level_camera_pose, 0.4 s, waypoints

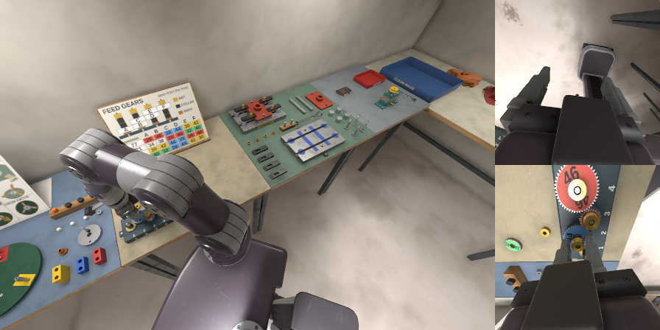R -443 743 292, -1 100 0, 64 0 -77, 28. L -480 590 -217, 0 100 0, 30 0 95, 94. Base. Head -72 54. Camera 826, 0 81 58, 100 0 0
R389686323499600500564500423028 L380647196500600500530500595094 B500500500 E500500

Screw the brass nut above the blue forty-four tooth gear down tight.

R389686323500600500600500509028
